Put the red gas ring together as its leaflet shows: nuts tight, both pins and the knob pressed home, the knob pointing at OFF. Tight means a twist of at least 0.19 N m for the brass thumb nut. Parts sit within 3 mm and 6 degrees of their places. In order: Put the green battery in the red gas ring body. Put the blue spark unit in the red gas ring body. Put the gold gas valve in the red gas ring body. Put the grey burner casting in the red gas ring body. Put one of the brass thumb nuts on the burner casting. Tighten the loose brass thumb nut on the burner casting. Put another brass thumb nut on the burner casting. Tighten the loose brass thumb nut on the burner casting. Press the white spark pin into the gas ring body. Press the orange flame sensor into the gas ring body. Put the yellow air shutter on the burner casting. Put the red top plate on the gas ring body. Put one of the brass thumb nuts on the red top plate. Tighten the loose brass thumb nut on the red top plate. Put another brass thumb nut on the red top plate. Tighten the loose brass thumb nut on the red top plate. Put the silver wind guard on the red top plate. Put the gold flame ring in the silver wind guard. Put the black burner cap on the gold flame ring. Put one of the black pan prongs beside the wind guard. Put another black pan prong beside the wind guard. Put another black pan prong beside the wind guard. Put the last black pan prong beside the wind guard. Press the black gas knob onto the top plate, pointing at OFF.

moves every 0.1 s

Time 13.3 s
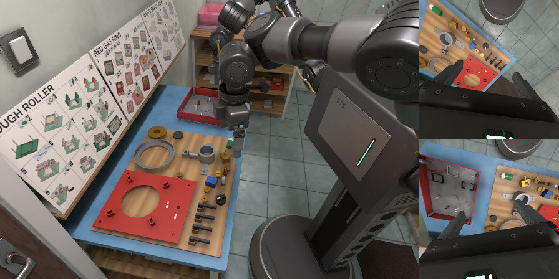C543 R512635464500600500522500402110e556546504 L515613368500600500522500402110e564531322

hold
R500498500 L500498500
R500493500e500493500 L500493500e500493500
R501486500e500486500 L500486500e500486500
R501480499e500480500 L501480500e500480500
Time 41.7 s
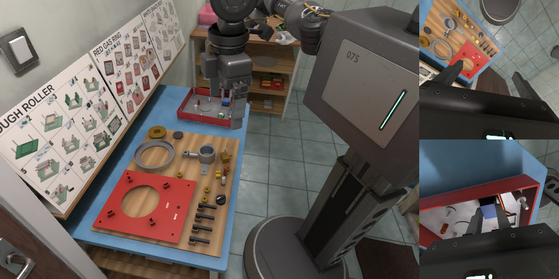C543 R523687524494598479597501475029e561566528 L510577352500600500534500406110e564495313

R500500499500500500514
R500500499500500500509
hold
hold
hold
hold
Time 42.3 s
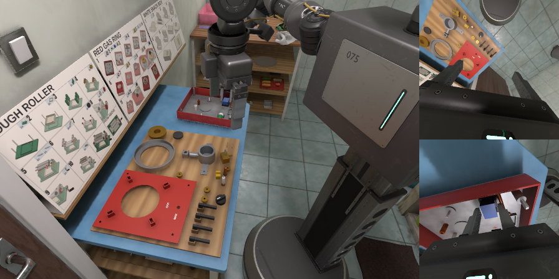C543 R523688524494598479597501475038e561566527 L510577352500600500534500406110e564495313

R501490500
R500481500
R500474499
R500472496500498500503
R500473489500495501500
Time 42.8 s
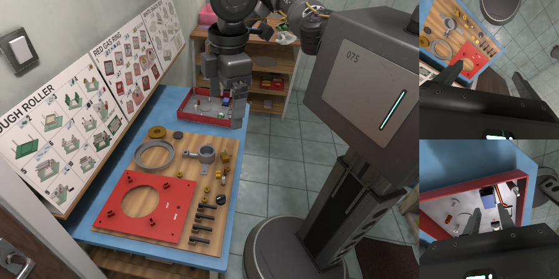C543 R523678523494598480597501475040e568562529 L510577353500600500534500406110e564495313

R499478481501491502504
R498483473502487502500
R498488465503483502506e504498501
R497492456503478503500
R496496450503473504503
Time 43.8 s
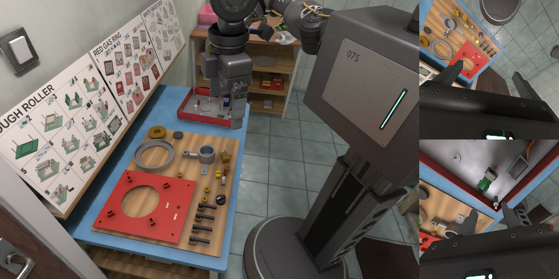C543 R520669479497599489577510563053e554565526 L510577352500600500534500406110e564494313

R497500444505461503500
R496500445504462502500
R496500444504462501500
R496500444504464501500e435524453
R497500444504466501500e434517443
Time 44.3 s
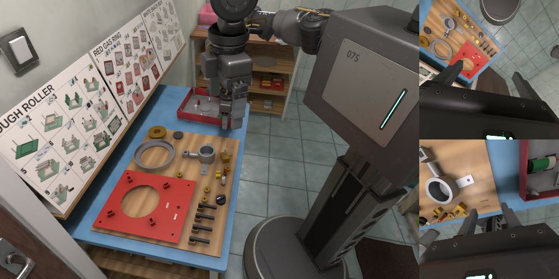C543 R519669449499600495518505598053e524579509 L510577353500600500534500406110e564494313

R497501445504470500500e436508436
R498502448503475499500e444498433
R497504458502481499500e458491441
R498506468501487500500e471491452
R499507480501492500500e483498470
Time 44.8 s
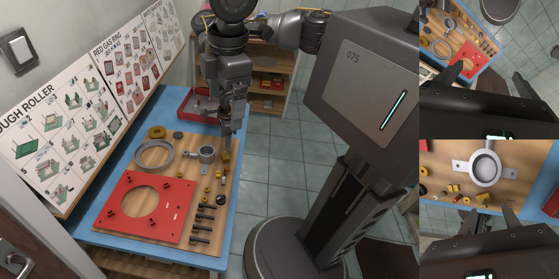C543 R517671425500600500475500597053e498578477 L509577352500600500534500406110e564494313

R500507489500496500500e492501483
Re498501494
R500501499
hold
hold
hold
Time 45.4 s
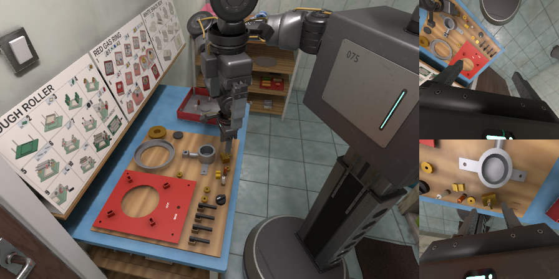C543 R517673422500600500472500596053e496578473 L510577352500600500534500406110e564494313

R501508500
R501516500500501500500
R501523500
R500526500
R500525500
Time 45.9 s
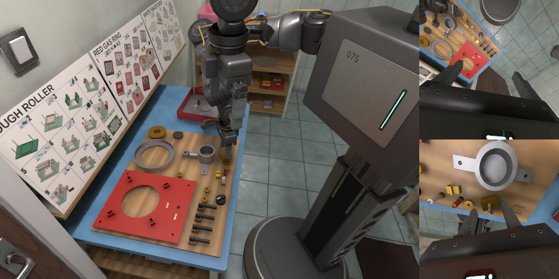C543 R517682422500600500473500596053e497585473 L510577352500600500534500406110e564494313

R500522500
R501516499
R500510500
hold
R500501500
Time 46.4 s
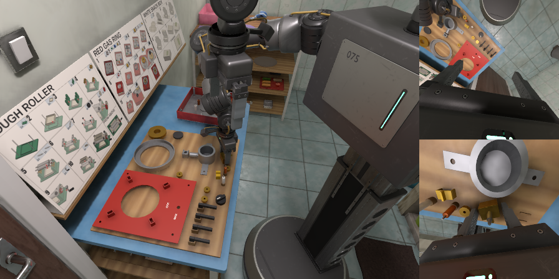C543 R517689422500600500473500596053e498591473 L510577352500600500534500406110e564494313

hold
R501500500500500500460
R501500500500500500460
R500500500500500500460
R500499500500500500460
R500499500500500500490
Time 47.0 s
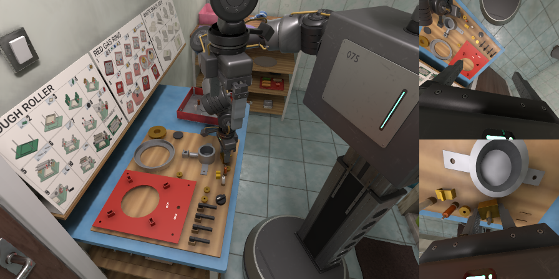C543 R517689422500600500473500596039e498591473 L510577352500600500534500406110e564494313

R500500500500500500490
R500500500500500500490
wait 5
R500492500
R500484500
R500475499
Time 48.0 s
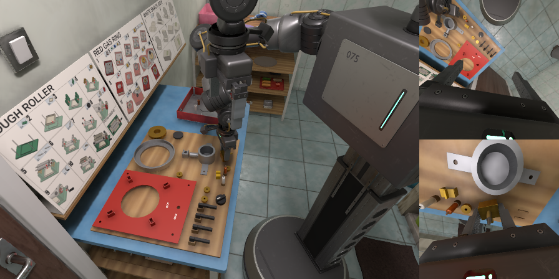C543 R517685422500600500473500596039e498589473 L509577353500600500534500406110e564494313

R501469500500501500500
R501469503500504500500
R501472507501508500500
R502477515501516500500
R503481522500523500500e510482524
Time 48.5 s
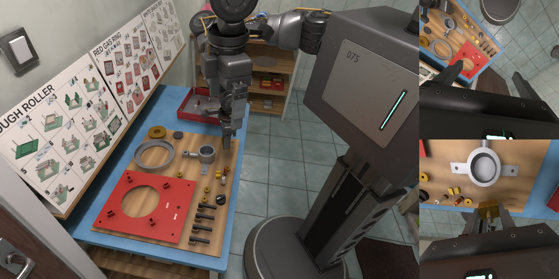C543 R518671426500600500490500600039e498579477 L510577352500600500534500406110e564494313

R505486528500529500500e515484532
R505490531500534500500
R506494534500539500500
R506497534500542500500
R506498534500545500500
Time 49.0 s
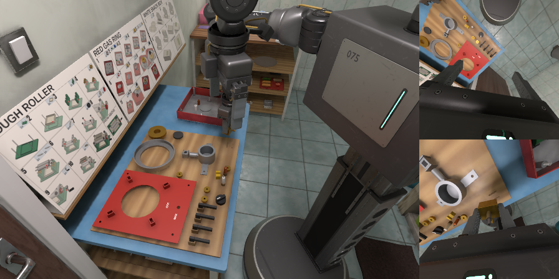C543 R521667444500600500556501583039e510573496 L510577353500600500534500406110e564494313

R505499533500546500500
R505500533500547500500
R505500533501547500500
R505499531501546500500
R505499531500547500500
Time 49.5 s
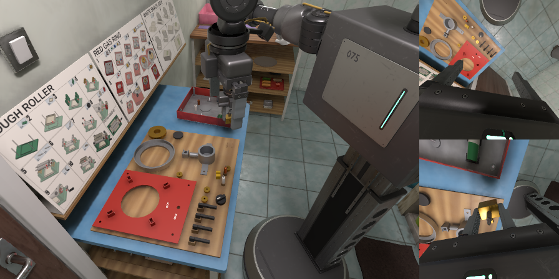C543 R523667461500600500599500510039e529572513 L510577353500600500534500406110e564494313

R505500531500547500500
R506500531500546500500
R506499531500546500500
R505499532500547500500e540496516
R505499533500547500500e540499513
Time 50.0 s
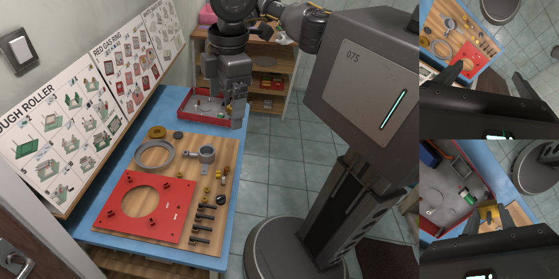C543 R526667478500600500572500430039e550569524 L510577353500600500534500406110e564494313

R505500533500545500500e537499511
R506501534500544500500e536498509
R506503535501543500500e534500508
R505505533501538501500
R505508530500533501500
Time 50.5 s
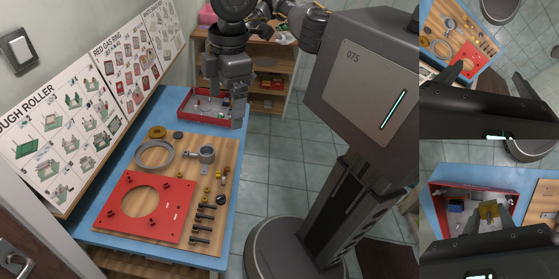C543 R528669496500600500503500400039e568569529 L510577353500600500534500406110e564494313

R505513526500528500500
R503518521500523500500
R502523513501514500500
R501525506501506500500
R500520501500502500500
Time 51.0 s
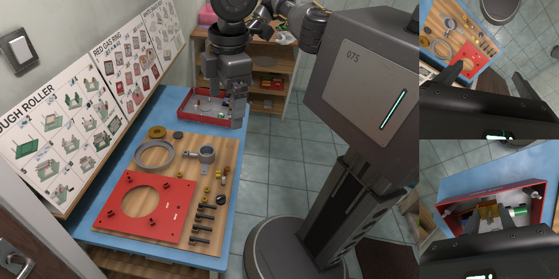C543 R530680504500600501474501403039e568569529 L510577353500600500534500406110e564494313

R500513500e488499498
R501506500
hold
hold
R500499499
hold
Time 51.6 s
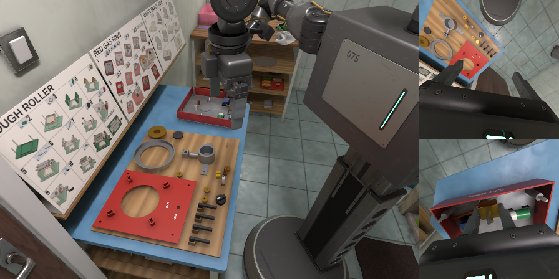C543 R530683504500600500474500403039e565569528 L510577353500600500534500406110e564494313

hold
hold
hold
R500504500
R499508499
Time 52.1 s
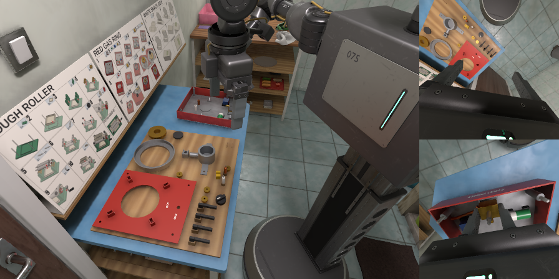C543 R530684504500600500474500403039e565569528 L510577353500600500534500406110e564494313

R499509499e488499498
R500508500e488497498
R501507500e490498498
R500506499e492500498
R500503499e495500499
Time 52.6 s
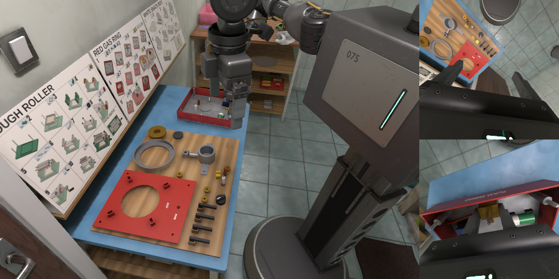C543 R529688504500600500474500403039e559569527 L510577353500600500534500406110e564494313

hold
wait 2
R500500499500500500514
R500500499500500500511
hold
hold
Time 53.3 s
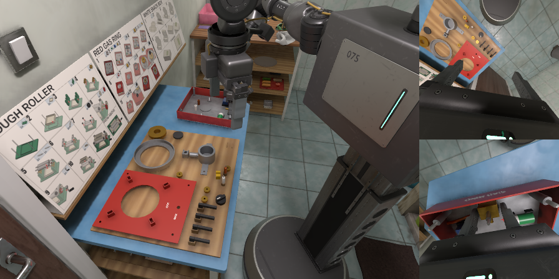C543 R529688504500600500474500403050e558569527 L510577353500600500534500406110e564494313

hold
hold
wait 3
R500492500
R500483500e512492503 Le500500501
R499476498e515491504
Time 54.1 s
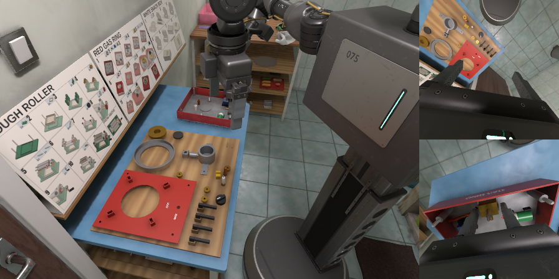C543 R529685504500600500474500403050e561567528 L509577353500600500534500406110e564494313

R499474496500499500507e515491503 Le499500500
R496475490500498501500
R495479484500496500520
R490483475500495500500
R487488468500494499516
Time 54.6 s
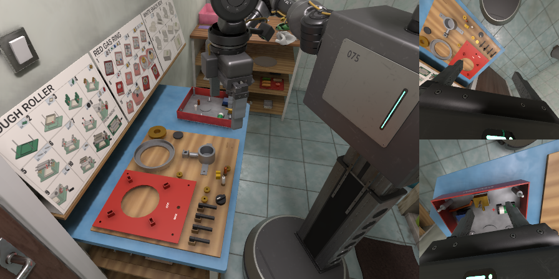C543 R527673497499600500479500402070e564565528 L510577352500600500534500406110e564494313

R484492461500492499500
R482496456500490500504
R481498451500488500500
R481499450500487500500
R480500450500486500500
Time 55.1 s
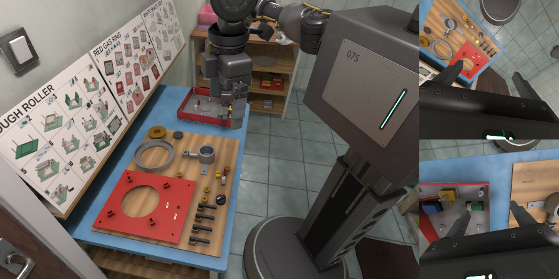C543 R518671474499600500498500400088e541571521 L510577353500600500534500406110e564494313

R480500449500486499500
R480500449500486499500
R480500449500486500500e450508461
R481500449500487500500e453505458
R481500450500488500500
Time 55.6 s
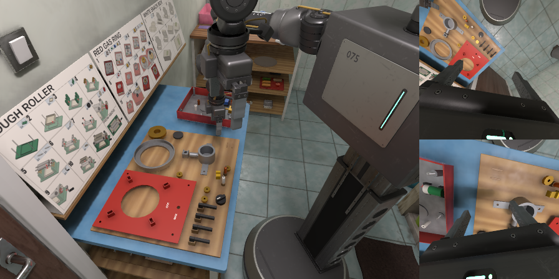C543 R507671447500600500524500403088e514576501 L510577353500600500534500406110e564494313

R481502452500489500500
R483504456500491500500
R486507464499493500500
R490510472499495500500
R494510484
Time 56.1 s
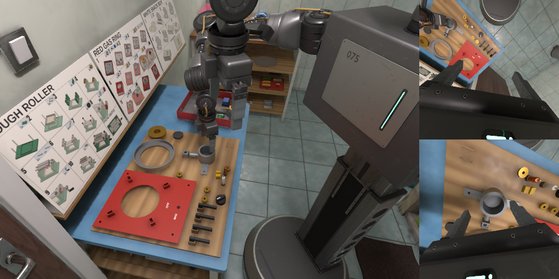C543 R499674425500600500538500408088e500580481 L509577352500600500534500406110e564494313

R497509493500499501500
R499505498
hold
hold
hold
hold
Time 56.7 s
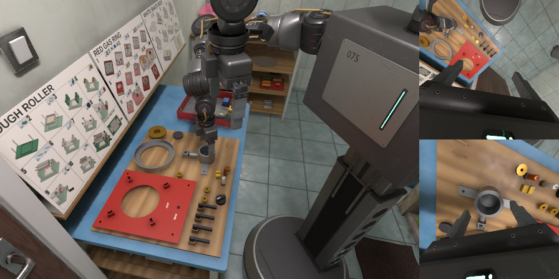C543 R498676424500600500539500408088e499582478 L510577352500600500534500406110e564494313

R500508500
R501516500
R501520500
R500520500e500509496
R500516500
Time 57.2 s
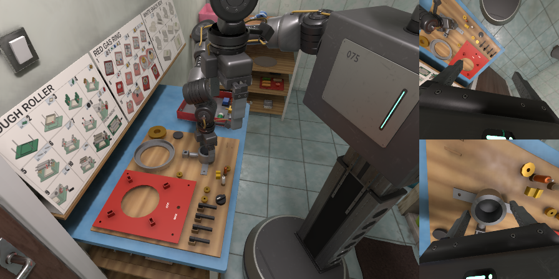C543 R498685424500600500539500408088e500587477 L510577353500600500534500406110e564494313

R500510500
R500505500
hold
hold
R501499500500500500460
R500499500500500500460
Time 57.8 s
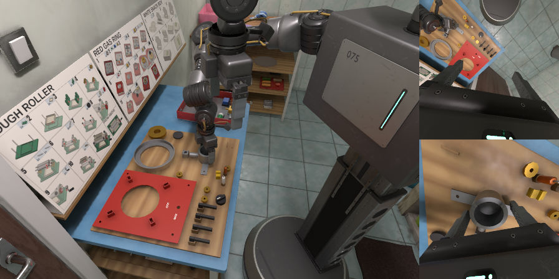C543 R498687424500600500539500408083e500588477 L510577352500600500534500406110e564494313

R500500500500500500460
R500500499500500500460
R501500499500500500490
R500500500500500500490
R500500500500500500490
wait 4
R500493500
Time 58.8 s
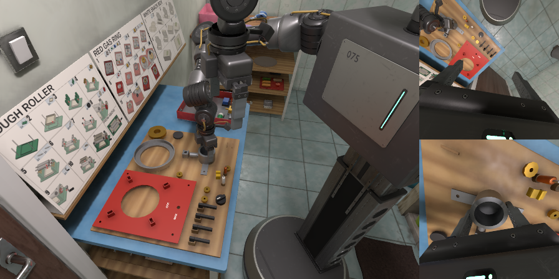C543 R498687424500600500539500408071e500588477 L510577352500600500534500406110e564494313

R500486500
R500477499
R501471499
R501469500
R500473500
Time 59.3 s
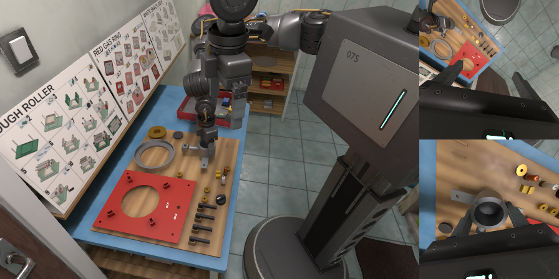C543 R498675423499600500539500408071e499581479 L510577352500600500534500406110e564494313

R500481500e498486500
R500488500e497485498
R500494500
hold
hold
hold
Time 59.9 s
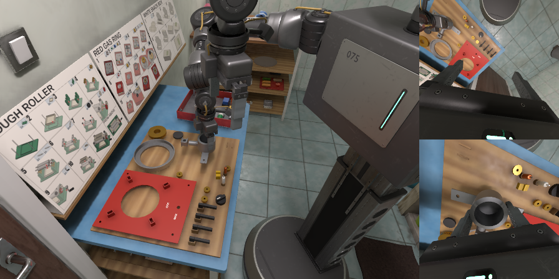C543 R498669424500600500539500408071e498576479 L510577352500600500534500406110e564494313

hold
R500496508500496500500
R500494518500491500500
R499495531500481500500
R499496543500470500500
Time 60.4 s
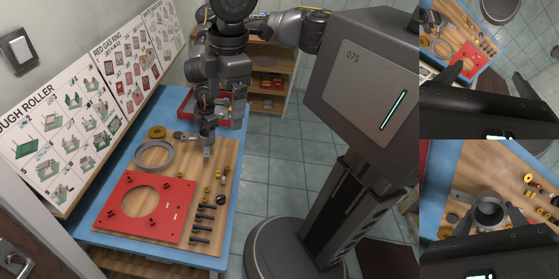C543 R498668433500600500557500418071e502575486 L509577352500600500534500406110e564494313

R499497548500462500500
R499498548500458500500
R499499546501455501500
R499499542501454501500
R499499539501454500500
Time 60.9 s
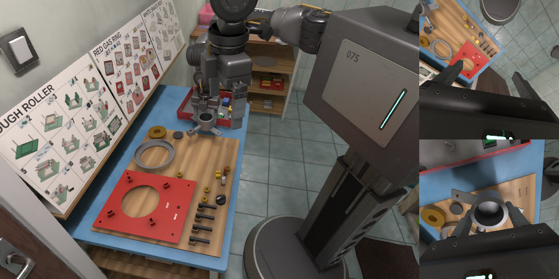C543 R497667457500600500599500484071e519572505 L510577353500600500534500406110e564494313

R499499539500454500500
R499499539500454500500
R499499539500454501500
R499499539500454501500
R500499539500454500500
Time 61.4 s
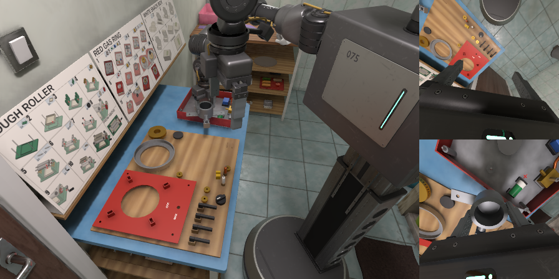C543 R496668478500600500578500563071e533571516 L510577353500600500534500406110e564494313

R500499540500455500500
R499499541500455500500
R499500543500456501500
R499501543500457501500
R499504541500462500500
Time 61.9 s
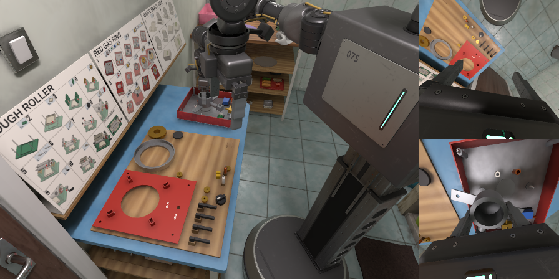C543 R496668501500600500508500600071e544569522 L510577353500600500534500406110e564494313

R499508536500469500500
R499513528500476500500
R500515521501482500500
R500513512501490501500
R501510505
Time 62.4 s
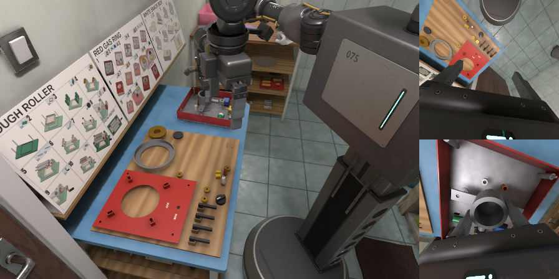C543 R495676513500600500475500597071e544570522 L509577353500600500534500406110e564494313

R501505500500499500500
hold
hold
hold
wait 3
R501503500
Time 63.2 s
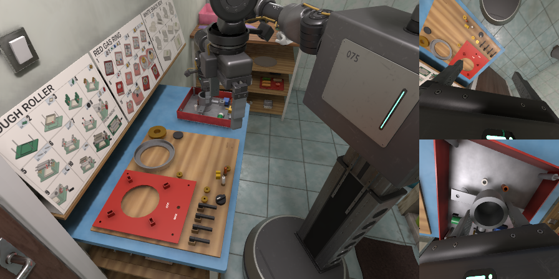C543 R495677513500600500474500597071e544570522 L510577353500600500534500406110e564494313

R501507501
R501508501
R501506500
R500506499
R500506499
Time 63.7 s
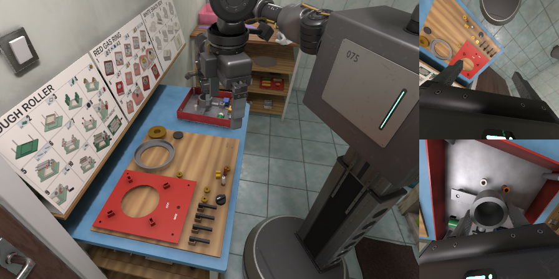C543 R495681513500600500474500597071e542571521 L509577353500600500534500406110e564494313

R501506500
R501506500500500499500
R500506500
R500505499
hold
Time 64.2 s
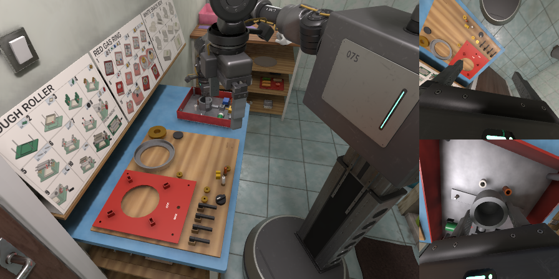C543 R495685513501600500474500597071e540573520 L509577353500600500534500406110e564494313

hold
R500500500500500500514
R500500500500500500513
hold
hold
